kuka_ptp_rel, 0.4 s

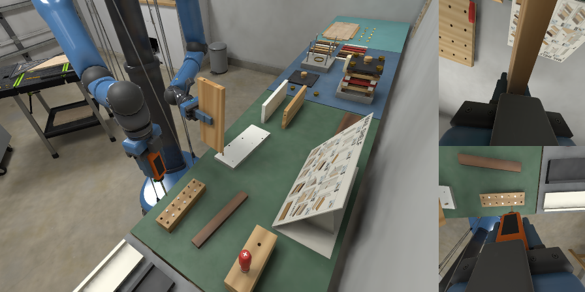R joints -17 33 78 0 -109 -26, 603 -50 1071, 4 2 -100, 68 -73 2, 46. L joints -36 -19 104 -92 -61 -80, 469 175 1073, 91 42 -2, -42 90 -9, 22. Torso joints 832. Base. Camera 1080 4 1557, -68 21 -70, 35 93 -7

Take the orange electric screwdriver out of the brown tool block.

R: PTP_REL {A1 1.30, A2 -0.18, A3 -6.00, A4 -0.36, A5 4.76, A6 19.60}
R: GRIP(36.7)
L: PTP_REL {A1 6.75, A2 -1.02, A3 -12.90, A4 -10.64, A5 2.77, A6 13.27}
L: GRIP(0.5)
SET_base({forward -0.5, left 0.1, turn_left 0.00})
